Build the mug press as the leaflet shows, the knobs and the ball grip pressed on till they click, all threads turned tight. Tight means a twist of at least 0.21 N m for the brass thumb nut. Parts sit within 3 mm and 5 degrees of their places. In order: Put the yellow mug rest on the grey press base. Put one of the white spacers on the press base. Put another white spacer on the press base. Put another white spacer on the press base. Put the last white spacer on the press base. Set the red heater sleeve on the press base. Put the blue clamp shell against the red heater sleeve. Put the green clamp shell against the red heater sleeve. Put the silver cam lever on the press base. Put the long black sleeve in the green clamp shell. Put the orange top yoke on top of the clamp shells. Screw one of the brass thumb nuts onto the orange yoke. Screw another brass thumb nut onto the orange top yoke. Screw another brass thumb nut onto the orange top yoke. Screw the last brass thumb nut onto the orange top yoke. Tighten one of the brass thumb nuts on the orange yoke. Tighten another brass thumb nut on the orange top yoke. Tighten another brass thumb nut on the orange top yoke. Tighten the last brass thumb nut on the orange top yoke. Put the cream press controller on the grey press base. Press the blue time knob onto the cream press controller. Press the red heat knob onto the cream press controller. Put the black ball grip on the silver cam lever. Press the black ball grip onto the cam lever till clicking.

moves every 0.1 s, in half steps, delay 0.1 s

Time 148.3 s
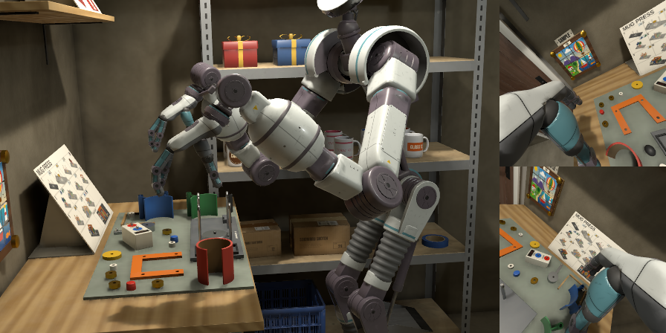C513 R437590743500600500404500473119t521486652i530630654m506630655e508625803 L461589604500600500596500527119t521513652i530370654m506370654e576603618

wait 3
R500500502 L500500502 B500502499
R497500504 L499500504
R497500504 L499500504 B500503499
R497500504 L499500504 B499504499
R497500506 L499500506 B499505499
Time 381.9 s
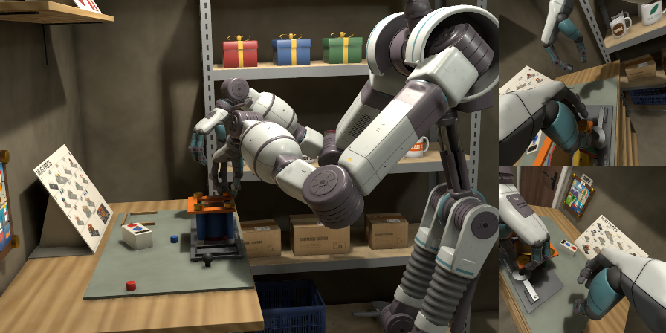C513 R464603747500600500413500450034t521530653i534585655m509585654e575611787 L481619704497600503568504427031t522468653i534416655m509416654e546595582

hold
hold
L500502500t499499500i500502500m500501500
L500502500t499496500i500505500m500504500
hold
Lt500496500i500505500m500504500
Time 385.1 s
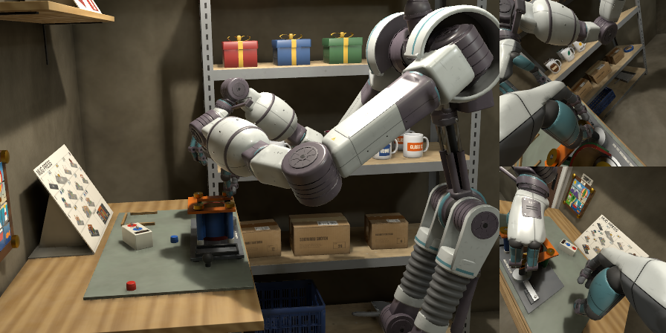C513 R465602747500600500413500450034t521530653i534585655m509585654e575611787 L481620703499600505477504403012t530457651i533426653m507421654e534581585

L494498499498522500500t483479491
L494498499498554500500t482478490
L492498499500558500500
L488498502500532500500t497478491i499508497
Lt497477491i499508498m500517494
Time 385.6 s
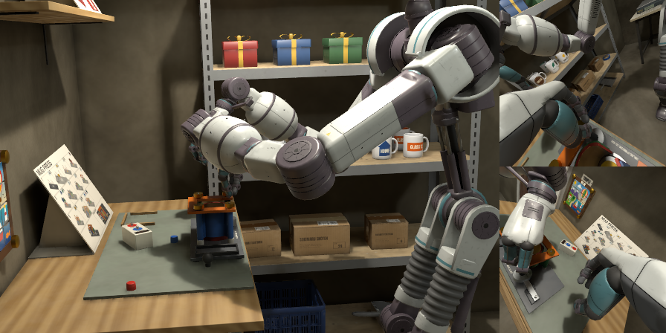C513 R465602747500600500413500450034t521530653i534585655m509585654e575611787 L481620703501600505450504414007t530453651i533432651m508420654e530579591

hold
Ri500501500m500501500 Lt495480492
Rt500498500i500502500m500502500 L489498502t494485494i499505498m500514495
L489496502t491499499i500495500m500505497
Lt489514503i501485502m500497500
L489494502t488518503i501483502m500494500
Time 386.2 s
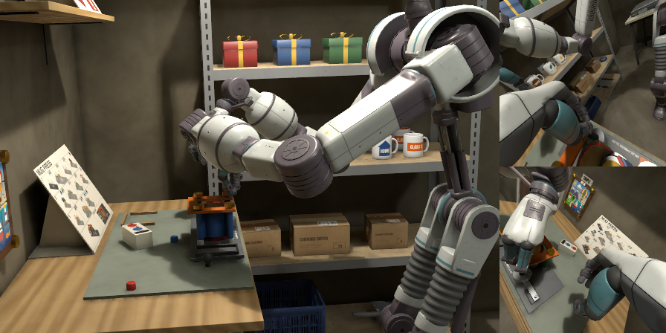C513 R465602747500600500413500450037t521529653i534587655m509587654e575611787 L481620703501600504449504414005t533451650i533432652m509420655e530578592

Lt486519503i500485502m501494500
L496494501t492512501i500494501
L499484492500496500500t499503500i500499500m500499500
L495462479500490502500t501499500
L487450453500476502500t502497500
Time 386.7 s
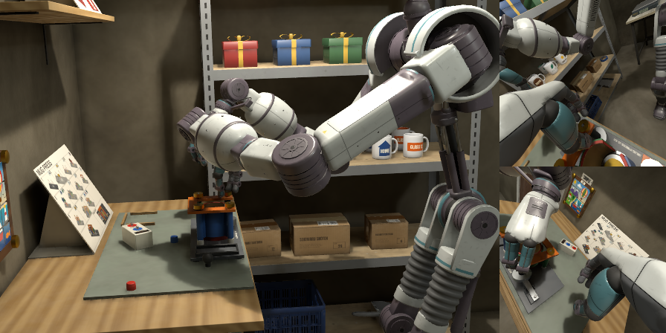C513 R464603747500600500413500450038t521529653i534587655m509587654e575611787 L479617702501600504451504413037t520471653i534414655m509414654e529577590

L480448422498458500500m500501500
R498498477500494500500 L475458396498444498500
R496492440500484502500 L472466388500440500500e547488386
R495492406500472502500 L472474388500440500500
R495496386500466502500 L470478388500438500500
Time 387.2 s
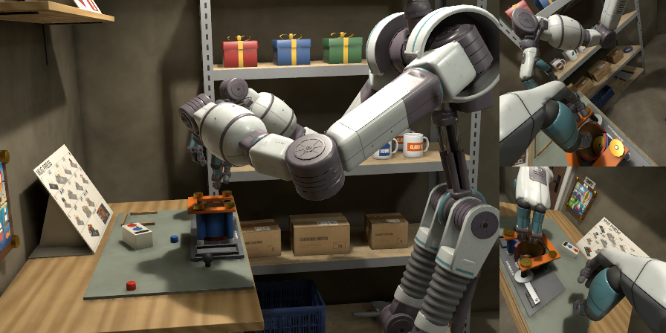C513 R464602742499600500416499446038t521529653i534587655m509587654e573611785 L475606683499600503485503401034t521469653i534414654m509415654e536574571

R492502377500464500500e450502449 L470484390500438500500
R492504375498462500500e449502441 L472488390500440500500
R493508373498462502500e451500439 L472490390498440500500
R492512375498462502500e453500440 L472492388498440500500
R494518375498464502500 L472496390498440500500
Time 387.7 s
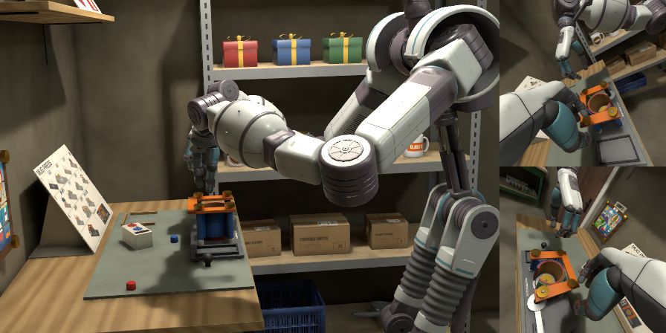C513 R462603711499600499437499422038t521529653i534587655m509587654e561611773 L467602654498600502539502408034t521469653i534414654m509415654e551571548

R494522377498464502500 L470496390500440500500
R492530379498464502500 L470496390498438502500
R493542383498466500500 L472500388498438500500
R496554404498472500500e481506440 L474504398498444500500
R497560433498480502500 L478506413498454500500
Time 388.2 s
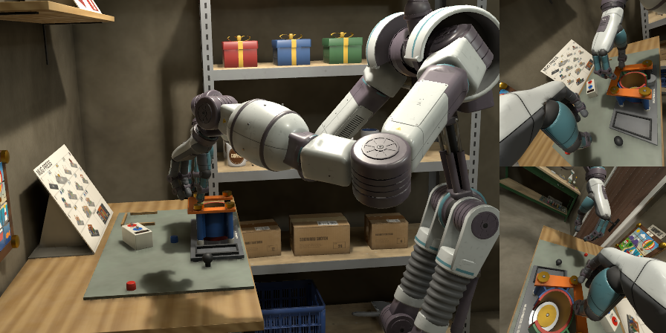C513 R460611677499600498468498405038t521529653i534587655m509587654e549610754 L459601623499600500584501446034t521469653i534414654m509415654e566568532

R498550465498490502500 L485508445498468500500
R498524489
L498498500
hold
hold
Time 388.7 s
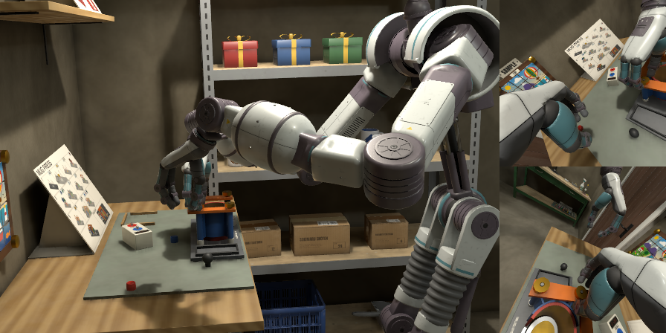C513 R460619670499600497474497403038t521529653i534587655m509587654e550612751 L456602613499600500593501463034t521469653i534414654m509415654e568568531

hold
hold
R502500500
hold
hold
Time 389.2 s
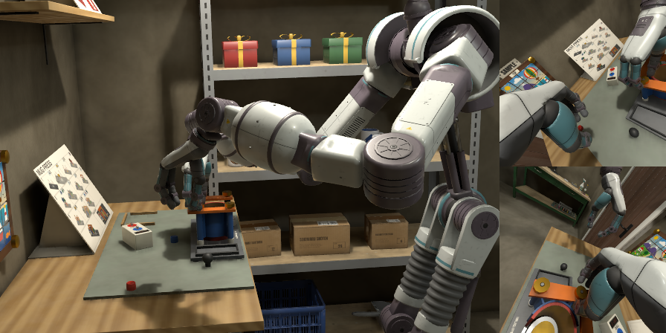C513 R460619670498600497474497403038t521529653i534587655m509587654e550612751 L456602613499600500593501463034t521469653i534414654m509415654e568568531

hold
Rt500501500i500499500
R500502498t500504500i500496500m500497500
R502504498t500505500i500495500m500496500
Rt500505500i500495500m500496500
Rt500504500i500495500m500496500
Rt500503500i500495500m500496500
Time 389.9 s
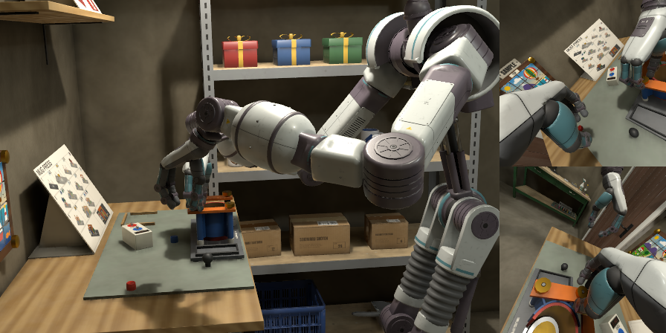C513 R460620670498600497474497403029t521533653i534582655m509583654e551612751 L456602613499600500593501463034t521469653i534414654m509415654e568568531

Rt500503500i500494500m500496500
Rt500504500i500494500m500495500
Rt500500499i500499500m500499500
Rt501512497i499495498m500495498
R500502502t502524492i498489495m499490495
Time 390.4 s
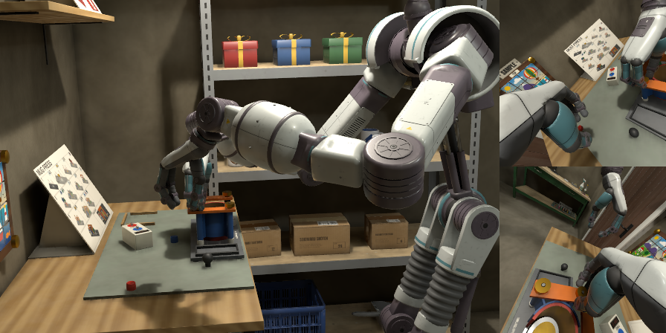C513 R460620670498600497474497403021t521536653i534576655m509579655e551612751 L456602613499600500593501463034t521469653i534414654m509415654e568568531

R500502502t503532488i498485494m499486493 L500500500
R499502504t503530489m499486494
Ri497485495m499485494
hold
hold
R500502502500544498500
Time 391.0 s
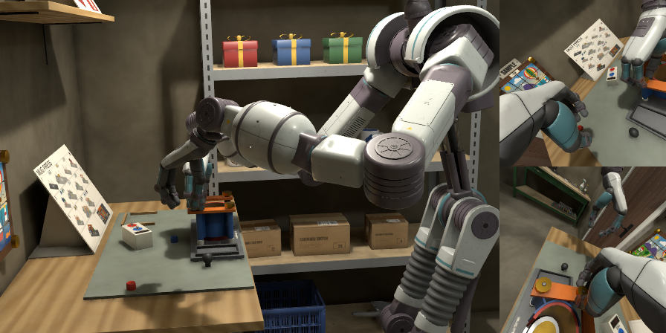C513 R460620670498600497474497403018t522539652i533576654m508579654e551612751 L456602613499600500593501463034t521469653i534414654m509415654e568568531

R500502500500580498500e558544479
R502500500500568502500
hold
hold
hold
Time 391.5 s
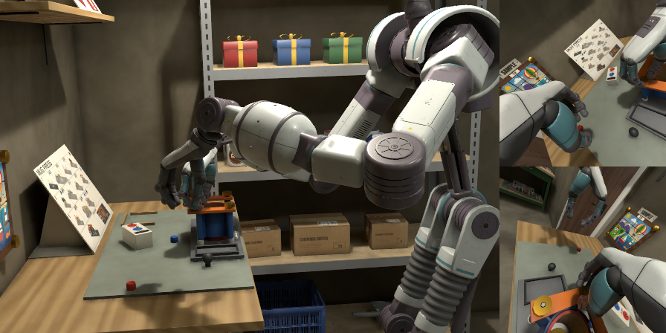C513 R461620670497600497439496421016t517540652i534574654m508579654e559619748 L456602613499600500593501463034t521469653i534414654m509415654e568568531

R498502502500534500500t509528490
R498502502500562500500e528522476
R500500502500552500500
Re506504499
hold
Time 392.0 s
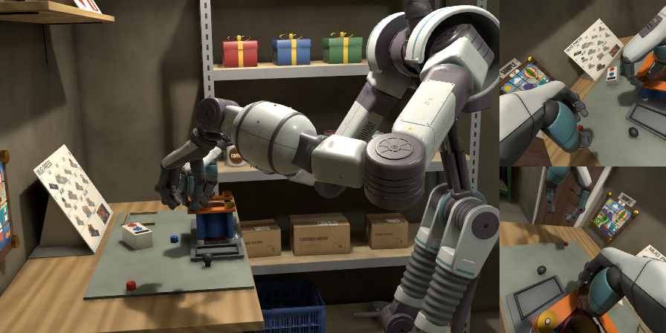C513 R461620669497600498419496442016t517540652i534574654m508579654e563622745 L456602613499600500593501463034t521469653i534414654m509415654e568568531

Rt511528490m500484493
R498500502502508500500
R498502502502534500500e502500500
R500502502502558500500e506504489
R500500502500548500500
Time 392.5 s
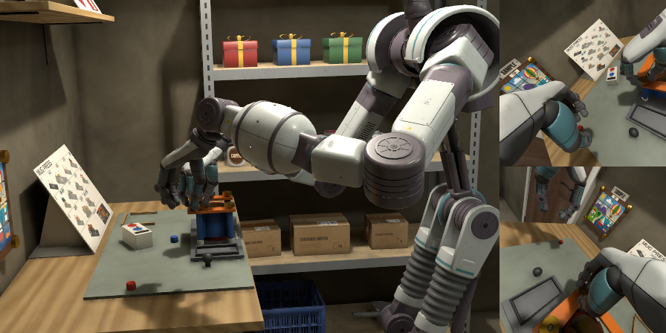C513 R461620669497600499409496459016t518540652i534574654m508579654e563622744 L456602613499600500593501463034t521469653i534414654m509415654e568568531

R500500502500524500500
hold
Rt512528490i497486495
R499500504502506500500e495496507
R500502502502534500500e487492508
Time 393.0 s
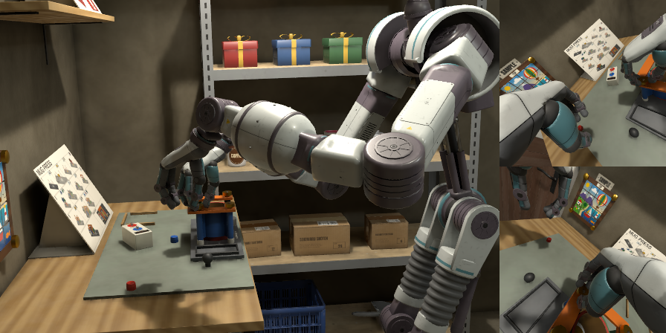C513 R461620669496600499405496468016t518540652i534573654m508579654e564622742 L456602613499600500593501463034t521469653i534414654m509415654e568568531

R500502502500560500500e475486506
R500500502500550500500e477488502
hold
hold
Rt513528489i496486494m500483492
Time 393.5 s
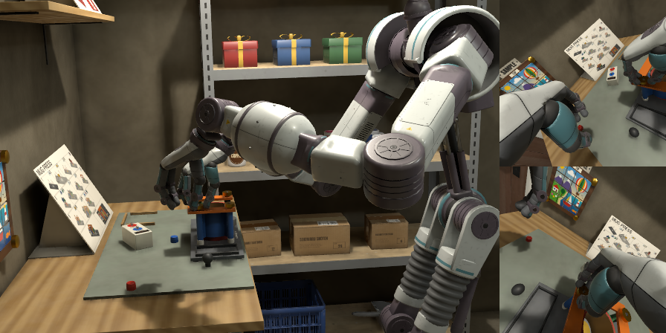C513 R461620669496600500400496497016t518540652i535573654m508580654e560620744 L456602613499600500593501463034t521469653i534414654m509415654e568568531

Rt510522493i497489496m500487495 Lt500502500i500499500m500498500
R499500504t504507499i499496499m500495499 Li500498500
R499498504t500499500i500501500m499500500
R499498504
R499496504m500500499
R499494504t501500500i499500500m500501500
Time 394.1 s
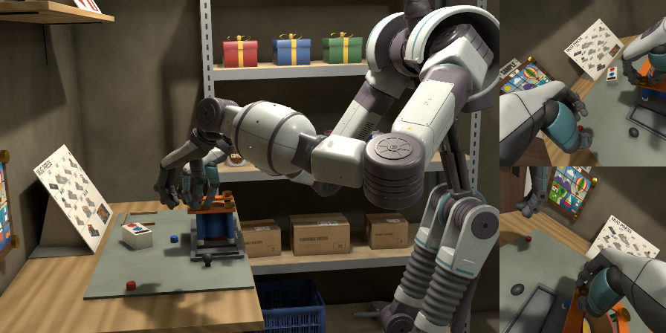C513 R461620669496600500400496497020t517538652i536576654m508581655e560620743 L456602613499600500593501463038t521471653i534413654m509413654e568568531

R499490504t500498500i499502500m500503500 L503500507
R499472506500498500500t502493500i499508499m500507500 L517496533500496502500
R496452513500494500500t503493500i499510499m501505499 L531492568500494502500
R484434538500480498500t503495501i499508500m501502500 L545494597500492502500e477520529
R471432564501466496500t502499501i499502501m501499500 L551502610500490502500e471526540
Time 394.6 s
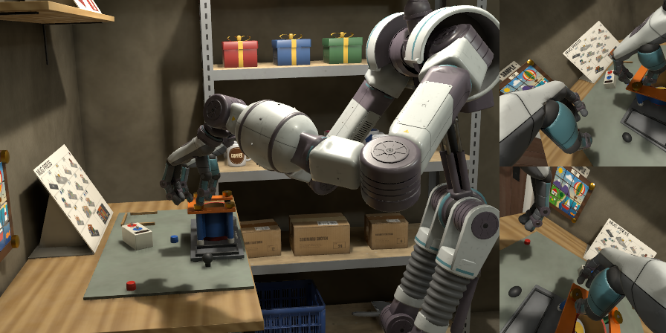C513 R460613671496600500400496494034t520531652i534585654m508587654e557618744 L460601622498600500594502466038t521471653i534413654m509413654e567570533

R459442589501454496500m500498501 L553510618500488502500e468536549
R455462598499448496500 L553514618502488500500
R458484592499452496500m500499500 L554522616500490500500
R466496573498460498500 L550524612500490502500
R481502541500476498500 L551538608500490502500
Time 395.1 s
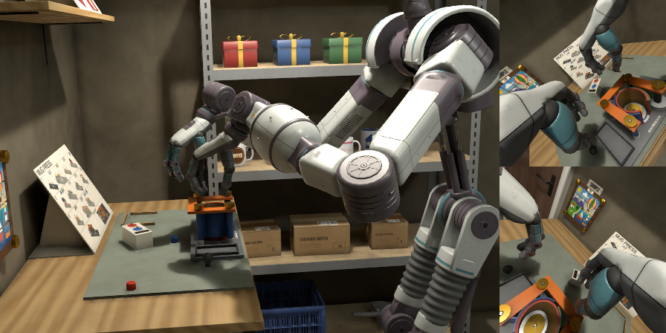C513 R450602694499600500411500454034t521531653i534585655m509585655e550606765 L475605654496600500597504476038t521471653i534412654m509413654e557582550

L548550599500490502500e482552572
L536562575e495544556
L522562548500496500500e506536535
L511544522
L503516507
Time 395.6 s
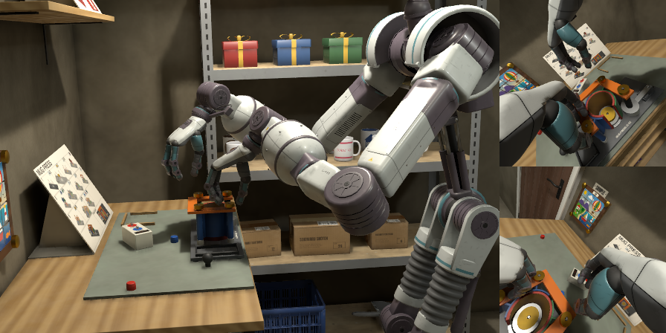C513 R449603696500600501413500450034t521531653i534585655m509585655e549605767 L483618671496600500598504482038t521471653i534412654m509413654e556592561

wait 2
R500502500
L500500500
hold
R498500498
hold
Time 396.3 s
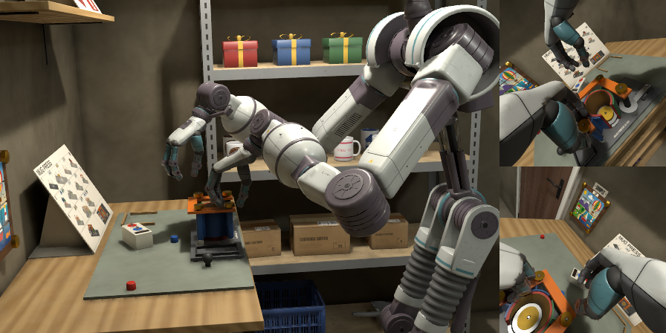C513 R449603696500600501413500450034t521531653i534585655m509585655e550606767 L483619671496600500598504482038t521471653i534412654m509413654e556593562

hold
hold
L502502502t500497500i500501500m500502500
L501506504t500494500i500504500m500505500
L501506504t500494500
L500502502t500495500i500505500m500505500
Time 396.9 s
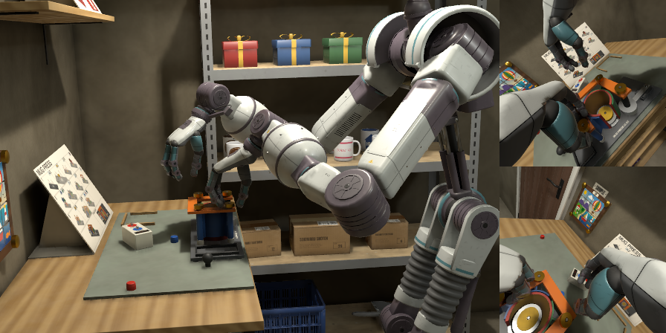C513 R449603695500600501413500450034t521531653i534585655m509585655e549605767 L483620672496600500598504482031t521467654i534415654m509416654e556593563

Lt500495500i500505500m500505500
Lt500495500i500505500m500502500
Lt500500499i500505500m500499500
Li500505500
L500500500500508500500t500498499i499500500m500501499
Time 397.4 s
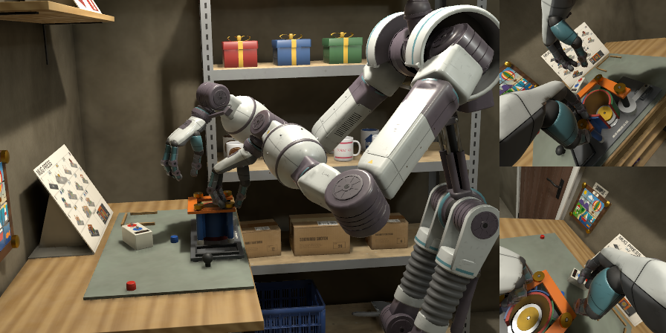C513 R449603695500600501413500450034t521531653i534585655m509585655e549605767 L483619672496600500598504482023t521464653i534422655m509418655e556593563

L500500498500546500500t501487497i499503498m500507497
L501500496500578500500t502478494i498507497m499511496
L501498496502564500500t502474492i499510497m499513496
L498498498504528501500t502473491i498512497m499514495
Lt501471489i498514495m500515494e500490490
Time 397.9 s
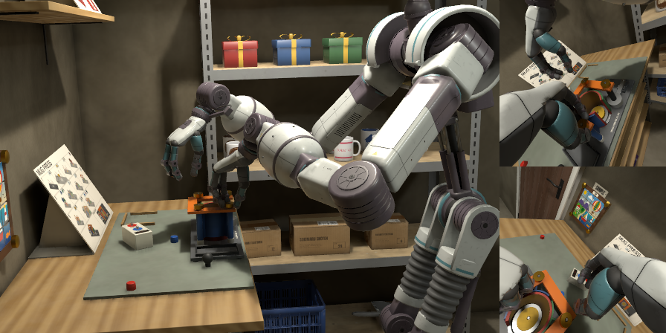C513 R449603695500600501413500450034t521531653i534585655m509585655e549605767 L484620671496600501583504445018t523460653i534423654m508420654e557586553

Lt501470488m500516493
hold
L500498500500506500500t500470488
L500498500500536500500
L500500500500568500500
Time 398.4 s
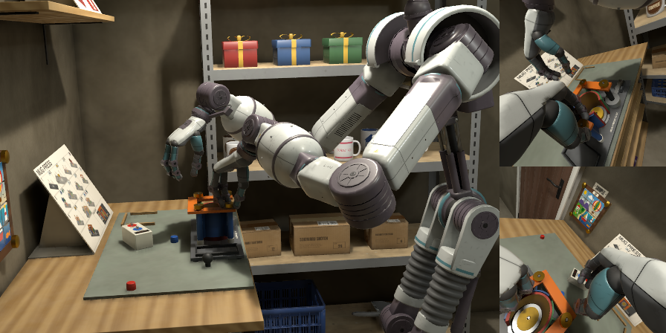C513 R449603695500600501413500450034t521531653i534585655m509585655e549606767 L484620671496600501581504441017t523459653i534424654m509420654e557583551

L498498498502572500500
L498498498502560498500
L498498500502536498500
hold
hold
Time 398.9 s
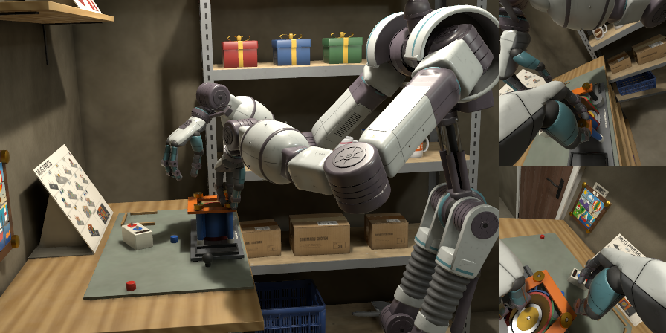C513 R449603695500600501413500450034t521531653i534585655m509585655e549606767 L483620671497600503544504410017t522460653i534424654m509420654e553575548

L498498502500500500500
L498498502500502500500
L500498500500526500500e482476499
L498498500500556500500
L496498499500570500500
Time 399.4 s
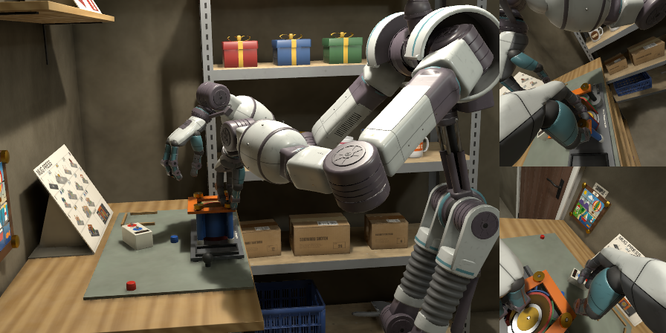C513 R449603695500600501413500450034t521531653i534585655m509585655e549606767 L484620671497600503538504408017t522460653i534424654m509420654e552573548

L496498499500562500500
L498498500500546500500e474488524
L498498502500526498500
hold
hold
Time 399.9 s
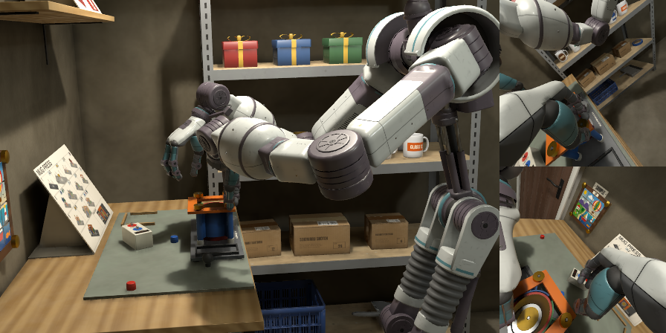C513 R449602695500600501413500450034t521531653i534585655m509585655e549605767 L483620670498600504493504400017t523460653i534424654m509420654e545569552

hold
hold
L500498502t500470489
L500498500500518500500
L498498500500550500500
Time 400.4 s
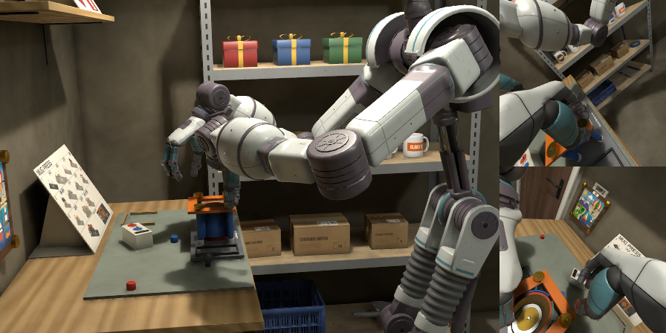C513 R449603695500600501413500450034t521531653i534585655m509585655e549606767 L483620670499600504492504400017t522460653i534424654m509420654e544569553

L498498502500568500500
L496498501500562500500
L498498502498540500500
L500498502498518500500
hold
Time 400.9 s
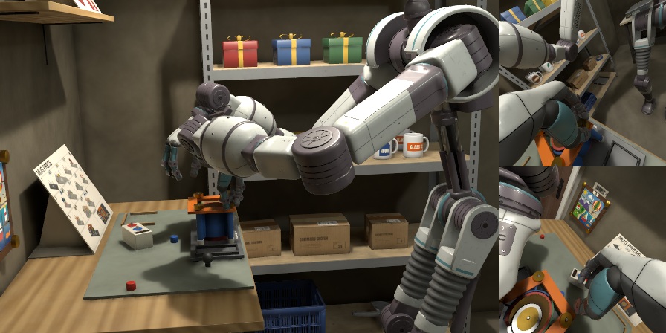C513 R449603695500600501413500450034t521531653i534585655m509585655e549606767 L483620670500600505451504413017t522459653i534424654m509420654e538568562

hold
L500496502t500478492i498510497m500512495
L500494502500496500500t500492498i499503499m500504499
L500494502500494500500t500501500i500499500m500499500
L500494500500494500500
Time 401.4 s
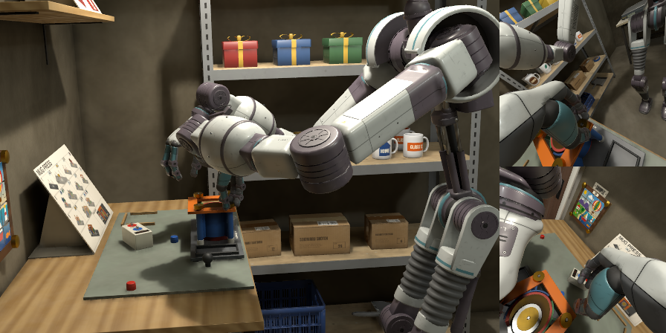C513 R449603695500600501413500450034t521531653i534585655m509585655e549606767 L483620670500600504450503413020t522461653i534423654m509418655e537568562

L500496500500494500500e501492492
L500500500500488500500t500500499i500499500m500499500
L502500500500474500500t500502500i500497500m500497500
L502500500500458500500t500503500i500496500m500496500
L502500500500438500500t500503500i500496500
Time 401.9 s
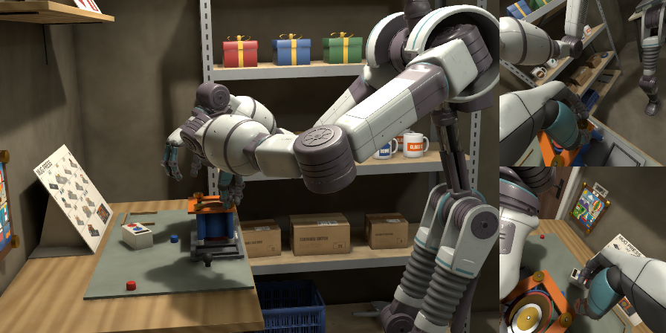C513 R449603695500600501413500450034t521531653i534585655m509585655e549606767 L483619671500600503467503406027t522464653i534419654m509415655e540568558

L504500501502422500500i500499500m500500499
L506502501502416500500t500502500m500502500e556528453
L506500501502416500500i499500500e565566476
L504502503502416500500e560574492
L501502504502414502500t500501500i499499501
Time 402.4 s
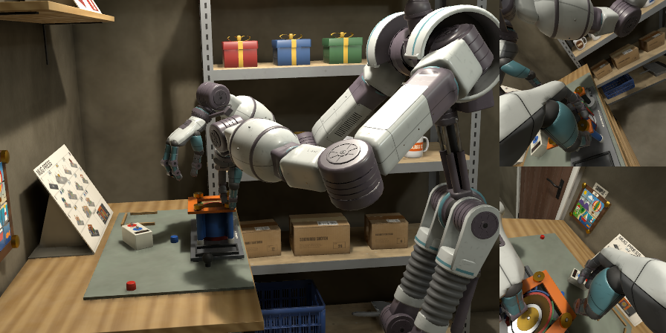C513 R449603695500600501413500450034t521531653i534585655m509585655e549605767 L483619671499600503530504405030t521467653i534418654m509416655e550574550

L499498504499416504500
L501500504500412502500i500499500
L501502504500406502500
L499502504500410502500
L499500504498426502500
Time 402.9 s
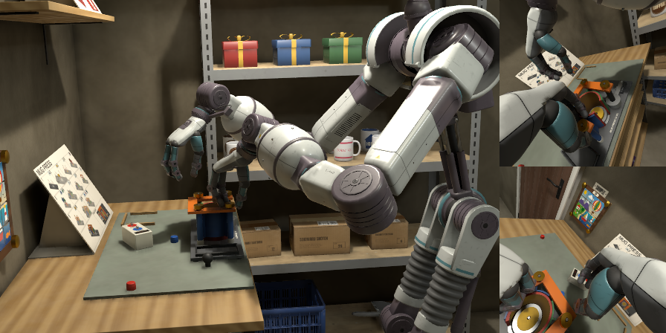C513 R449603695500600501413500450034t521531653i534585655m509585655e549606767 L483619672497600502592504460031t521468653i533416654m509416655e559592558

L500500502498452502500
R500500500 L500500502498478502500
hold
hold
hold
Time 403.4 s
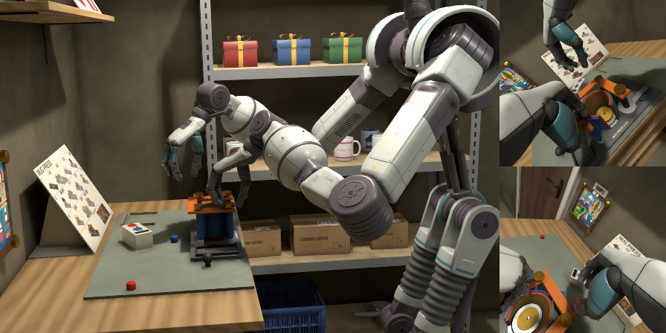C513 R449603695500600501413500450034t521531653i534585655m509585655e549606767 L483619672496600501598504481031t521468653i533416654m509416655e559597564

L500502500498500500500t500497500i500503500m500504500
Lt500495500i500504500m500505500
L500502500i500504500m500505500
Lt500496500i500504500m500501500
Lt500501500i500504500
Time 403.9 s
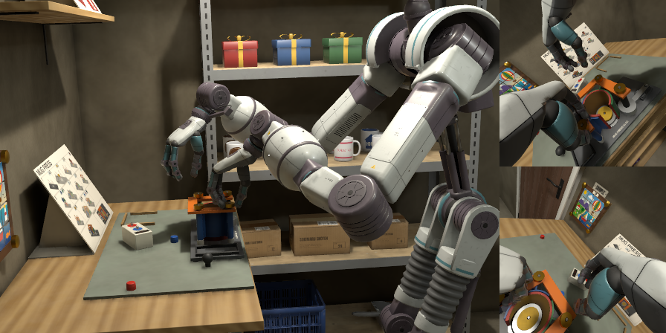C513 R449603695500600501413500450034t521531653i534585655m509585655e549606767 L483619672496600500598504481023t521464653i534421654m509420655e558597565

Li500504500
Lt501489497i499504498m500507497
Lt502477494i498509497m500512496
L502500498500508500500t503468489i498514495m499516494
L502500498500544500500t502475492i499511497m499513495
L501500496500578500500t501480493i499510497m499512495
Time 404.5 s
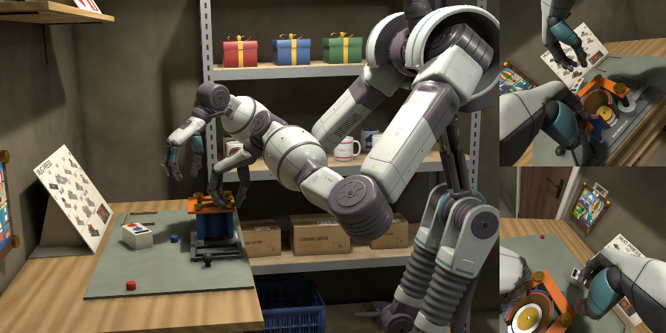C513 R449603696500600501413500450034t521531653i534585655m509585655e549606767 L483620672496600500597504476018t522461653i534423654m509421655e559595562

L499498494500562500500t501478492i498509497m500514494
L499498496502528500500t500475490i498510496m500515493
Lt499472489i497513495m500516493
Lt498473489
L498498498500506500500
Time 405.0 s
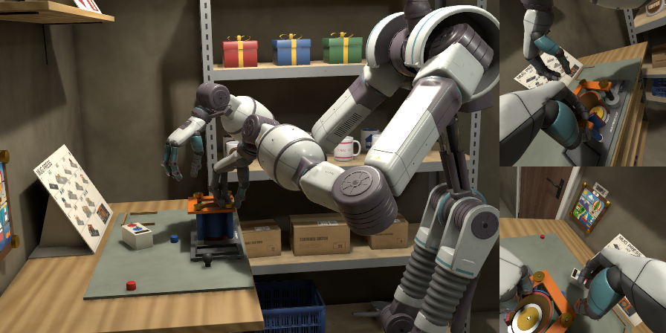C513 R449603696500600501413500450034t521531653i534585655m509585655e549606767 L484620671496600501583504444016t525460652i534424654m508421654e559589555

L498500498500536500500t497473489e490466476
L499500496500570500500
L499498496500574498500
L497498495502560498500
L498498498502536498500t494473490
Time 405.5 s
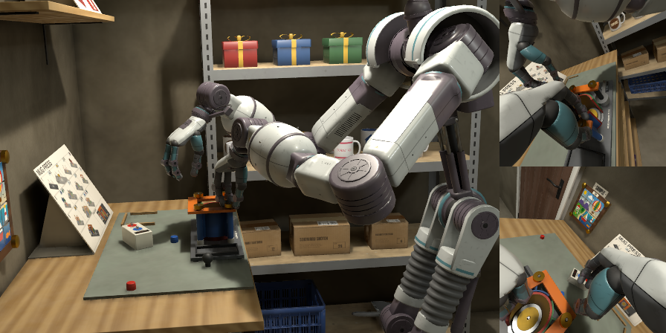C513 R449603695500600501413500450034t521531653i534585655m509585655e549606767 L484620671496600502554504416016t527459652i533424654m508421654e555579549

hold
hold
Lt491473490i498513496
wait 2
Lt490473489
L500498500
Lt489473489
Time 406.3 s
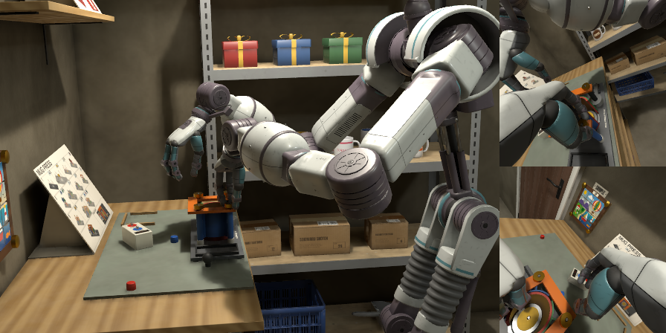C513 R449603695500600501413500450034t521531653i534585655m509585655e549606767 L483620671497600503545504411016t528459653i534424654m508422654e555579549

hold
Lt488473489i498512496
hold
L500498498500518500500
L498498498500548500500t487473489
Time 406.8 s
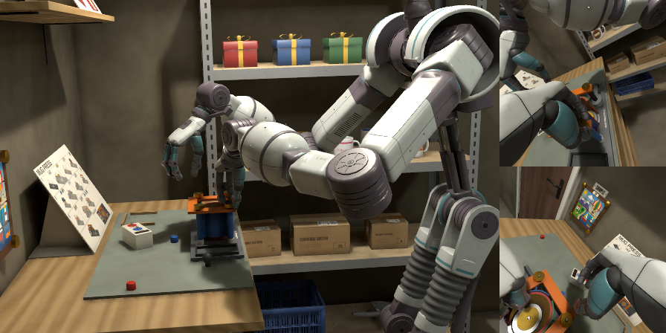C513 R449603695500600501413500450034t521531653i534585655m509585655e549606767 L484620671497600503544504410016t526459653i534424654m508421654e554578549

L498498498500558500500
L498498500500538500500
L500498500500516500500
Lt497474490i498514495
L502498502
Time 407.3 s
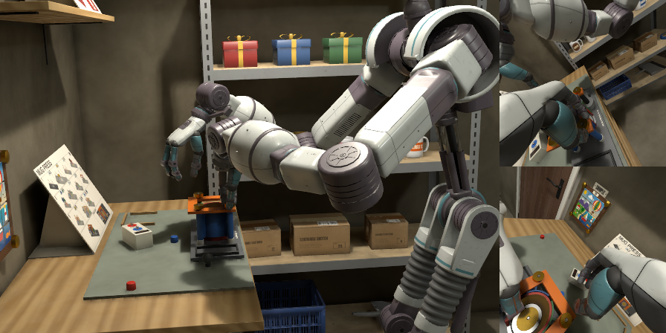C513 R448603695500600501413500450034t521531653i534585655m509585655e549606767 L483620670498600504517504402017t517459652i534422654m508421654e551575551

L502498502500492500500t498486495i499508497m500509496
L504496503500470500500t500498500i499500500m500501500
L504494503500448500500t501500500i499499500m500499500e527528494
L504496503500430500500t501500500i499498500m500499500e539556507
L504498503500418500500m500499499
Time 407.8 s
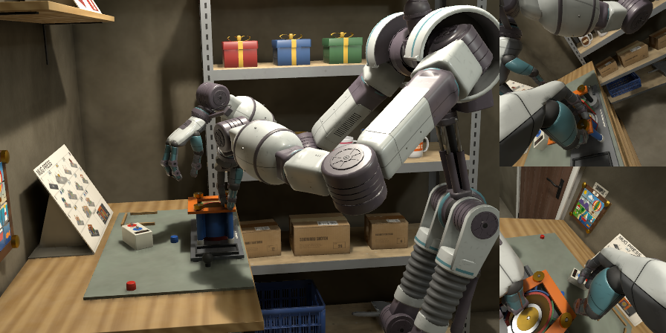C513 R449603695500600501413500450034t521531653i534585655m509585655e549606767 L483619671497600503536504407020t516461653i534422654m508420655e553578550

L501500504500408502500t501500499i500499500
L499500504500404502500t501503499i500496500m500497499
L499502504500410502500t503506500i500495500m500497499
L499502504500424502500t504506501i500497500m501497500
L499500504497448504500t503503501m501499500
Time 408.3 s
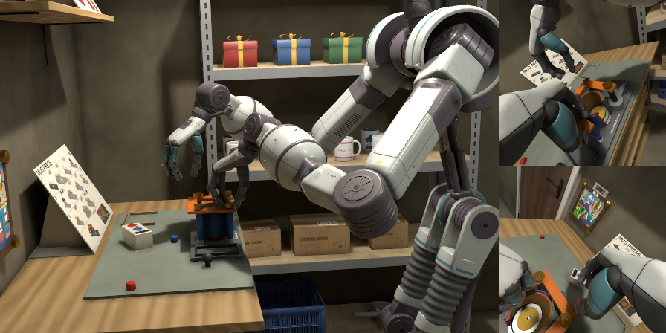C513 R449603695500600501413500450034t521531653i534585655m509585655e549606767 L483619671496600502593504465030t518466652i534416654m508415654e560596562

L500500502498474502500t502501501m501501501
hold
L500502498498500500500m500501500
hold
Lt501496500i500502500m500504500
